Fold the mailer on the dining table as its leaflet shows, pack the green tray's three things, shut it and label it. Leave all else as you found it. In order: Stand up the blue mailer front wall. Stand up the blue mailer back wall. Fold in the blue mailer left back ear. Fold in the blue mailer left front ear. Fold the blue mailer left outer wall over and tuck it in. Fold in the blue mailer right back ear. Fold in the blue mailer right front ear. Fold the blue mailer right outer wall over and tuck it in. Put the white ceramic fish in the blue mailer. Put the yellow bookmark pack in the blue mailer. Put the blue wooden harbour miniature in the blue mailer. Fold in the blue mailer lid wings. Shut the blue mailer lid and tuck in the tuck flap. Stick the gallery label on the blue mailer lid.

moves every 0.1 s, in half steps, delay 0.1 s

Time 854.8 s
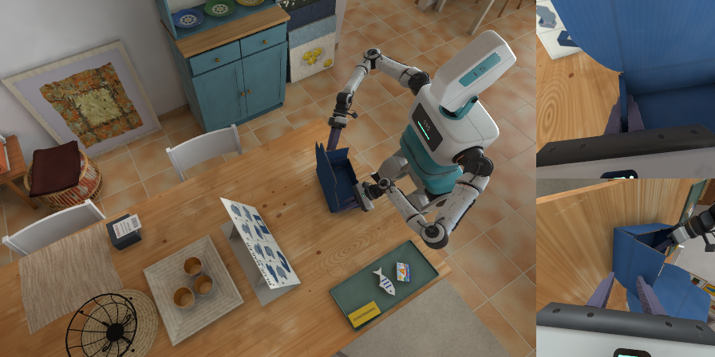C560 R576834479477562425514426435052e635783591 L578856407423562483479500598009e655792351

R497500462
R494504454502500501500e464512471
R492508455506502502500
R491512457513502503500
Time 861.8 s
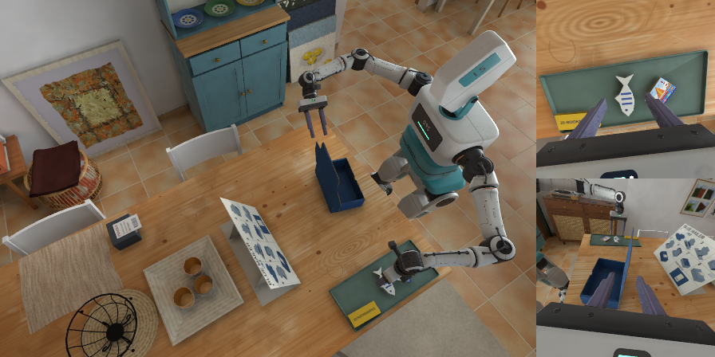C560 R556792472522548415403501476050e607763565 L621844323500600501588499547089e696774331

hold
L499500502500500500500
hold
hold
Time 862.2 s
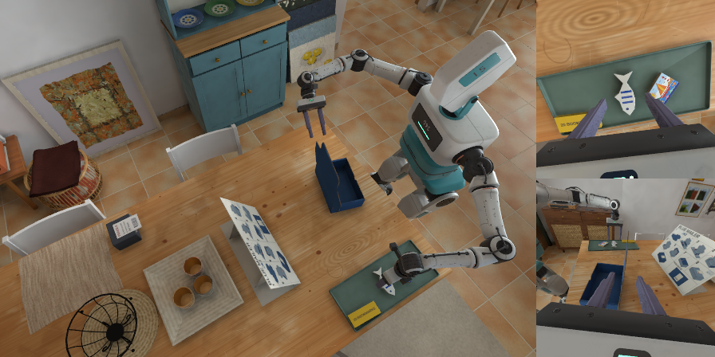C560 R555791472521546414402503478050e607763565 L622845322500600500590500544089e696774331

hold
hold
L499500502
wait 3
L500524500500500500497
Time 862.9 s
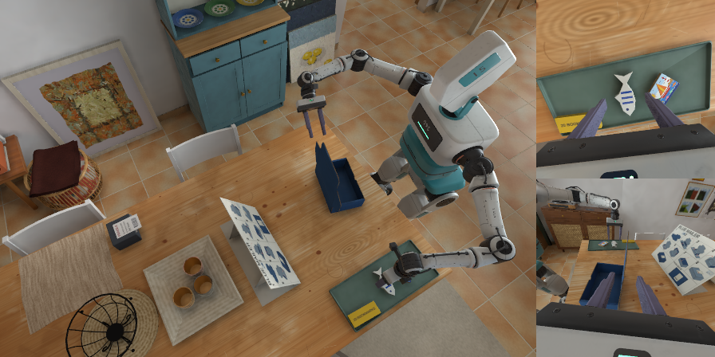C560 R555791472521546414402502478050e607763565 L621845322500600500590500544089e696774331

L500550500500502500497
L502558501e494504501
L502550501500500500497
L500528500
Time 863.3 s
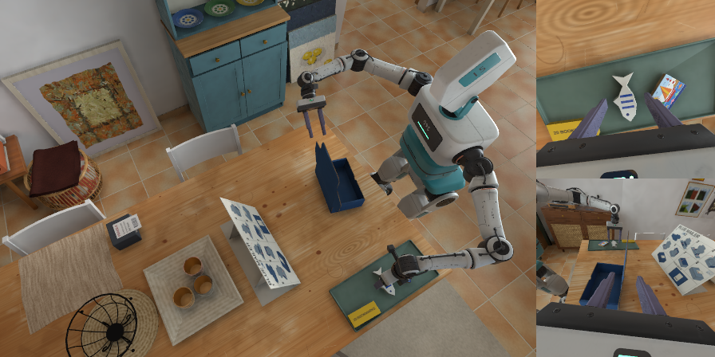C560 R555791472521546414402502478050e607763565 L622853322501600500590499543086e695775332

L501510498499500502497
hold
L500500500500500500497
hold
